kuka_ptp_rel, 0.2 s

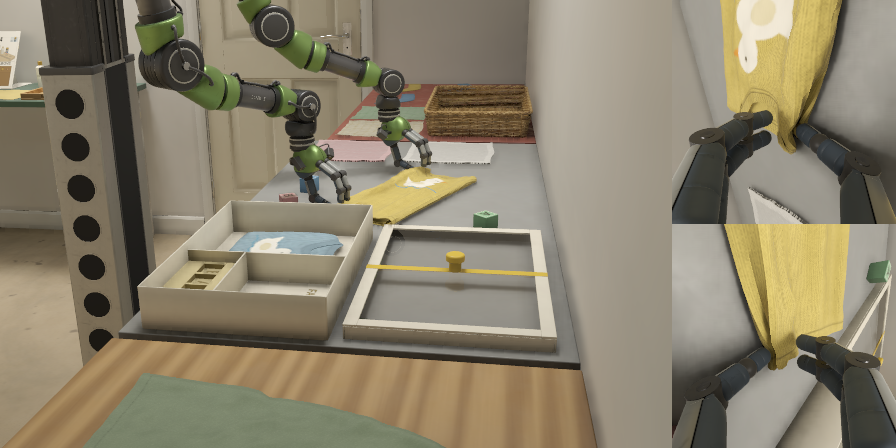R joints -48 4 70 -2 -74 78, 425 20 33, 58 -33 -74, 64 -37 67, 26, tips 0 -22 145, 12 21 147, -12 20 146. L joints 21 21 47 2 -67 -52, 610 347 34, 58 -33 -74, -65 36 -67, 24, tips 0 21 146, 12 -20 147, -12 -20 147. Torso joints 801. Base. Camera 634 -1688 560, -12 94 -32, 99 11 -3

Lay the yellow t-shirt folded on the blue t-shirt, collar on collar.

R: PTP_REL {A1 -0.33, A2 -0.23, A3 0.74, A4 0.25, A5 -0.67, A6 0.24}
R: GRIP(32.1)
R: SET_thumb({thumb_x 0.0, thumb_y -1.2, thumb_z 0.0})
R: SET_index({index_x 0.0, index_y 1.1, index_z 0.0})
R: SET_middle({middle_x 0.0, middle_y 1.2, middle_z 0.0})
L: PTP_REL {A1 0.31, A2 -0.80, A3 1.67, A4 -0.01, A5 -0.88, A6 -0.28}
L: GRIP(29.8)
L: SET_thumb({thumb_x 0.0, thumb_y 1.1, thumb_z 0.1})
L: SET_index({index_x 0.0, index_y -1.1, index_z 0.0})
L: SET_middle({middle_x 0.0, middle_y -1.0, middle_z 0.1})
